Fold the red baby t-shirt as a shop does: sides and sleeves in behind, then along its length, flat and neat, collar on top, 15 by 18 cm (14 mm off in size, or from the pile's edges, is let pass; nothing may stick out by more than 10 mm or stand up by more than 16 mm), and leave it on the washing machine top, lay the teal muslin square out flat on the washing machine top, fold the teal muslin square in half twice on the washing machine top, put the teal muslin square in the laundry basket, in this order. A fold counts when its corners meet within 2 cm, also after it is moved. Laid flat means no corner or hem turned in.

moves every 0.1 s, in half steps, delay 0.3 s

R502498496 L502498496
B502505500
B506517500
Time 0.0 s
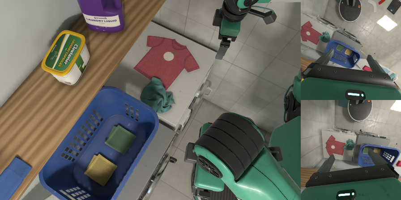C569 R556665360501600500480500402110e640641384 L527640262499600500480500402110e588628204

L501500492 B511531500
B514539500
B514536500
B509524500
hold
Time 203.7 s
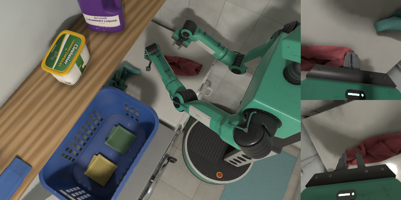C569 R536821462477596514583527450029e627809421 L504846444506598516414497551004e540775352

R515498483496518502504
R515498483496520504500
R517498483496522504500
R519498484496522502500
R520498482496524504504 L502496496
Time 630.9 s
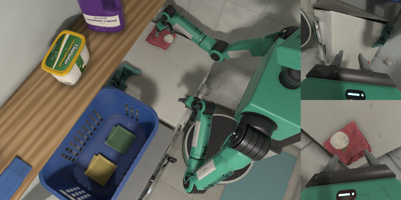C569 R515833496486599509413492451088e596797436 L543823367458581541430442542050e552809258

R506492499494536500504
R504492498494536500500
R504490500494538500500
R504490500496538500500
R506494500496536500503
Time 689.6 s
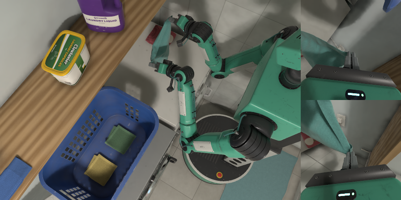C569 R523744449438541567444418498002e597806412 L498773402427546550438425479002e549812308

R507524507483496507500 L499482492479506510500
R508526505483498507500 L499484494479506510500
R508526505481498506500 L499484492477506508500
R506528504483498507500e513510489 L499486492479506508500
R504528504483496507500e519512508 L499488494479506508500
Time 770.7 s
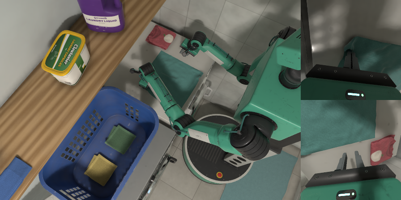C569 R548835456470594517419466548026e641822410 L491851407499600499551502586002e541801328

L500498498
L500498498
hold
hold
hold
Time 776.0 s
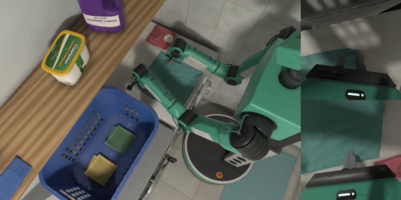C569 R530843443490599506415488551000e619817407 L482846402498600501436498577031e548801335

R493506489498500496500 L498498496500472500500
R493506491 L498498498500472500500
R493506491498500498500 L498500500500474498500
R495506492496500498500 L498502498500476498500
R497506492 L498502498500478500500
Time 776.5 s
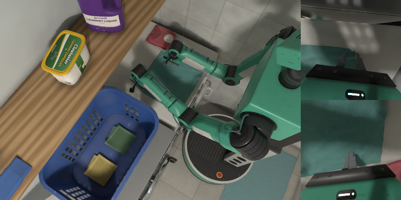C569 R528845440493600505414492551000e616816407 L481845402498600501418498557028e549801337

R497506494498500498500 L500504498500480500500
R497506494498500496500 L500504498500480498500
R497506494 L500502498500482498500
R496506496500500498500e493496509 L498502500500484500500
R496504496 L500502500500486500500
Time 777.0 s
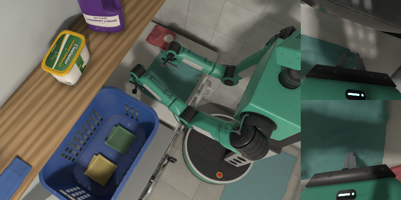C569 R526847438496600502414495551000e614815406 L480847402500600500407499537028e549800339

L500500498500490500500
hold
hold
hold
hold
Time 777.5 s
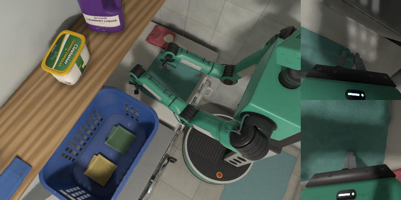C569 R525849438497600502414496551000e613815407 L480848402500600500404500527028e550799340

hold
R502500498
R502504498
R502506498498500500500
R502506500
R502506500
R502506500
R502506498
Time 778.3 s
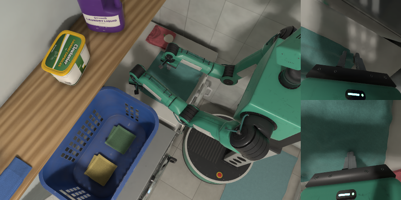C569 R525850438497600501414497551000e613815407 L480848402500600500404500527028e550799340

R502498498
hold
hold
hold
hold
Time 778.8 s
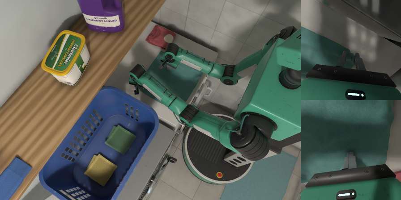C569 R525851438497600501414497551000e613815407 L480848402500600500404500527028e550799340

hold
R502494498 L502494498500506500497
R502488498502502500500 L504492500500512500496
R502484496504504502500 L506490500500516500500
R504484496 L506490500500518500500
R506486497502504504500 L506492500500518500500
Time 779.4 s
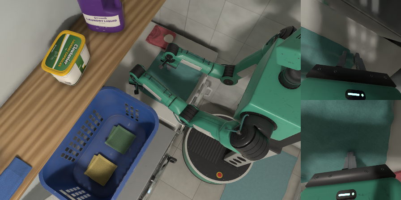C569 R525850438497600501414497551000e613815407 L480847402500600500405500530024e549800339

R506488497502504504500 L506494500500520500497
R508492495502506502500 L508494501500522500500
R508494495502506502500 L510496501500524500500
R511494493502506502500 L510498501500524500500
R515492493500508502500 L508498503500526502496
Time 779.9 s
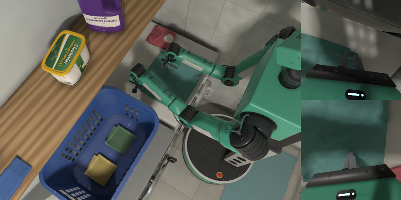C569 R527847437494600504417493555000e615816405 L481845402500600500412500547021e549800338

R517492491500508502500 L508496503500526502500
R519494492502508502500 L510496503500528500500
R521494490502508504500 L512498503500528500500
R523494488500508504500 L512498503502530500496
R525496488500508502500 L514498503502530502500
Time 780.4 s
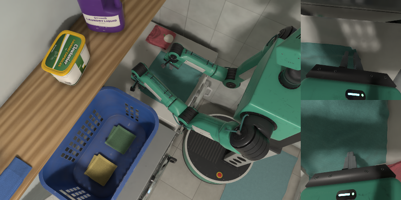C569 R530845435492600505421491560000e618817401 L483845403500600500426500567017e548801336

R525496490502508502500 L512496503500530502500
R525496488502510502500 L512498505500530500500
R525496488502510502500 L512496505500530500497
R527498488500508502500 L514498503500530502500
R527498488500508504500 L514498503500532502500
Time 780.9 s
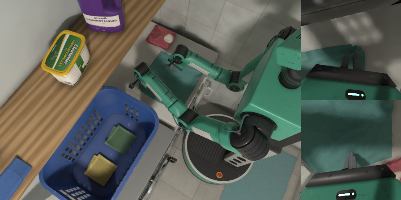C569 R536845433490599506426489566000e624819396 L486845404499600500444499583013e547802334

R525498488500510502500e521504488 L514498503500532500500
R523498488500510500500 L514498503500530500500
R525500488500510500500 L514500503500530502500
R527500488500512500500 L514500505500530502503e500502498
R527500488498512500500e519504490 L514498505500530502503e500502500
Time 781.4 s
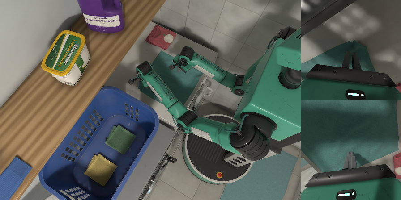C569 R542844430489599507432487572000e630820392 L489845406499600501470499595009e546802332

R527500488498512500500e520504498 L516500503500528500496
R527502490498512500500e522502496 L516502503500528500500
R525502490498510500500 L514502503500528500495
R523502490498510500500 L512502503500528502500
R521502488500510500500 L512504501500526502500
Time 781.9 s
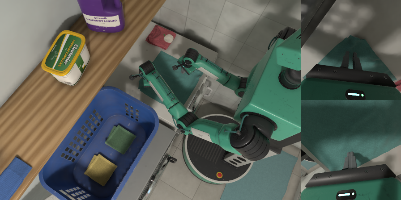C569 R549845427490599507441488580000e636821389 L493846407498600501500499600003e547803330

R519502490500510500500e515502493 L512504501500524502500
R517504491500510500500e516504503 L512504503500524500500
R515504493498510500500e512502501 L510504503500522500500
R513504493498508500500 L508504503500522500500
R511506493498506500500 L508506501500520500500
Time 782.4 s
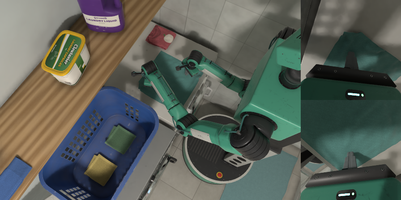C569 R554846425490599507448489584000e641822386 L495847408497600501521499598000e546804328

R511508493498506500500 L506510500500518502500
R508510495 L504512500500516502500
R506510497500504498500 L504512500500514500500
hold
hold
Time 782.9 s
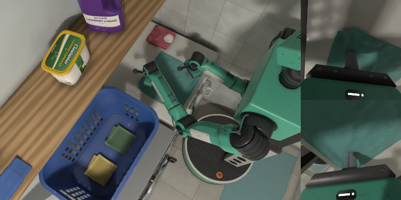C569 R557848424491599506454491588000e643821383 L497850409497600502540500592000e545804327

hold
L502498498
hold
hold
L502500500
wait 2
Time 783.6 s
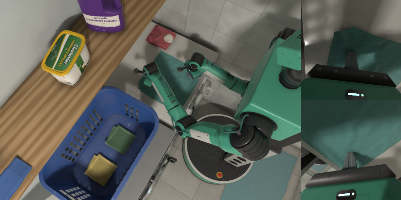C569 R557849423492599506455491589000e643821383 L497851409497600502543500590000e545804327

hold
L502498498
R502502500 L502500498
R502504500 L502504498
R502504498 L502506498
R500504498 L502504500
R500504498 L502504500
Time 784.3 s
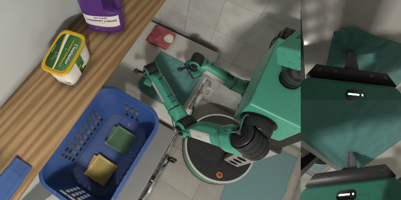C569 R557850424492599506454491589000e643821383 L498851409497600502543500590000e545804327

R500504500 L500504500
R502504500 L500506498
R500506500
R500504500 L500504498
hold
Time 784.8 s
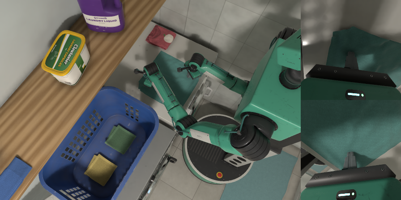C569 R557851423492599506454491589000e643821383 L498852409497600502543500590000e545804327

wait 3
R500504502500498502500 L500504496
R498504506500496500500 L500504494500496500500
R497504510500492500500 L499504490500492500500
R495502512500490500500 L499504486500490502500
R495502512500490500500 L499504484500490502500
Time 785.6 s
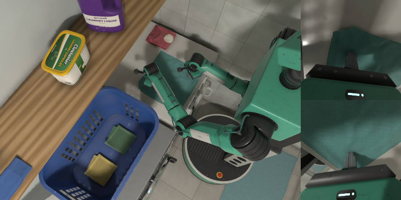C569 R557851424492600505453491588000e643821384 L498852409497600502542499591000e545804327

R493502511502490500500 L501506486502490500500
R493502513502488500500 L501504484502488500500
R491502513500488500500 L501504482500488500500
R491502515500488500500 L501506482500488500500
R491502515500486500500 L501504484500486500500
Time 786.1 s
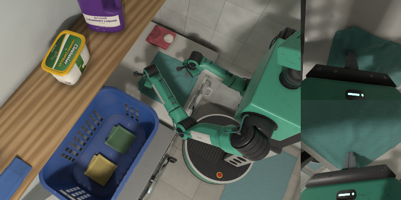C569 R555851427491599505445491583000e642822388 L497852406496600503534499594000e546806324

R489502515502484500500 L503506482500484500500
R489502515502484498500 L504506480500484500500
R487502515502484498500 L504504480500484500500
R487502515500484500500 L504506480500484500500
R485500517500484500500 L504506480500484500500
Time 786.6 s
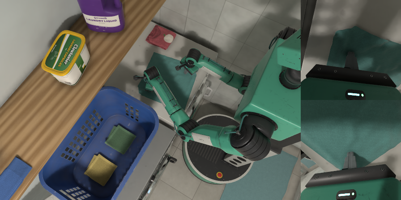C569 R552851431492600505435491575000e639822394 L497852402496600503521498598000e548808322

R485502517500484498500 L506506478500484500500
R483502515502484498500 L506506480500484500500
R483500515502484500500 L506506480500484500500
R485500515500484500500 L508506481500484500500
R485502515500484500500 L508506481500484498500
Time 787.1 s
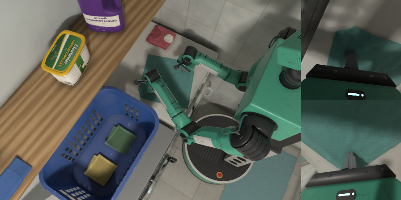C569 R548851435492600504425491565000e636822401 L498852398495600503507497600000e551810319

R485502513502484498500 L510506481500482498500
R485500511502484498500 L510506481500482500500
R483500511500484500500 L511506483500484500500
R483502511500484500500 L511506483500486500500
R485502511500486500500 L513506483500486500500
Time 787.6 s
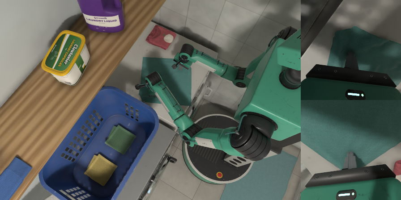C569 R543851438493600504416492553000e632821407 L500852394495600503492496600000e555812317

R487502509502486500500 L513506485500484500500
R487502509502486498500 L513506485500484498500
R487502509500486498500 L513506487500486498500
R487502509500488500500 L511506487500488500500
R487502507500488500500 L513506487500488500500
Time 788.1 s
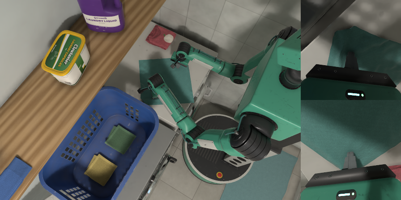C569 R539851441493600504409492541000e629819412 L502852391495600503479496598000e559814315

R490502505502488500500 L513506487500488500500
R490502505502490500500 L511506491500490500500
R492502503500490500500 L511506491500490500500
R492502503500492500500 L511506491500490500500
R494502503500494500500 L509506493
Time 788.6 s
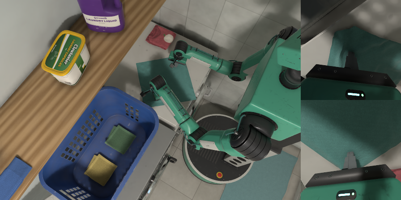C569 R536851443494600504405493531000e627818415 L505852389494600503468495595000e562816314

hold
hold
hold
R500502500502498500500 L504506496500498498500
R496502502502496500500 L509504493500494498500
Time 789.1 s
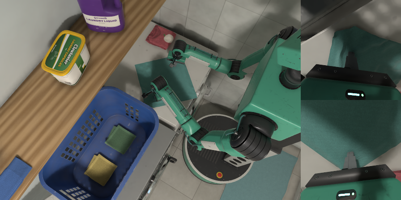C569 R535851444494600503404493527000e625818417 L506852388494600503465495593000e564816313

R494504501502494500500 L513506491500492500500
R494504501500492500500 L513506491500492500500
R494504501500492500500 L515506493500490498500
R492502503502490500500 L515506491500490498500
R492502503502490498500 L517506491500488498500
R492504503502490498500 L519506490500488500500
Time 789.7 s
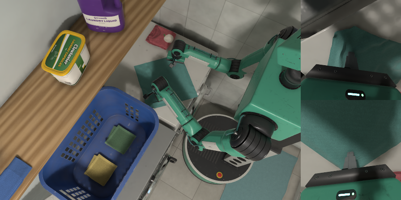C569 R533851444494600503403493521000e624817418 L508852387494600504458494591000e567817313

R492502501500488500500 L521506490500488500500
R492502501500488500500 L521506490500488498500
R492502501500488500500 L521506490500486498500
R492502501502486500500 L521506490500486500500
R492502499502486500500 L523506488500486500500
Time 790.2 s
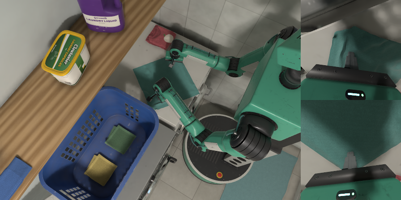C569 R531851445494600503401494512000e622816421 L512852385494600504450494586000e571819312

R492504499500486498500 L525506490500486500500
R492502499500486498500 L525506490502486500500
R492502499500486500500 L525506490502486498500
R492504497500488500500 L525506490500486498500
R494504496500488500500 L527506490500486500500
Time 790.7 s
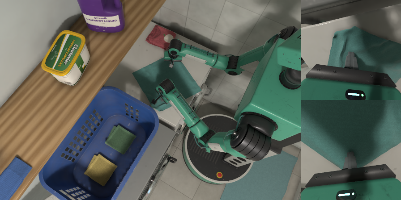C569 R529851445495600503400495500000e620815424 L517852383494600504440493579000e578820311

R494502496502486500500 L527506490500488500500
R494502496502486500500 L527506490500488500500
R494504496500488500500 L527506490500488498500
R497504494500488500500 L527508492500486498500
R497504494500486500500 L527506492500486500500
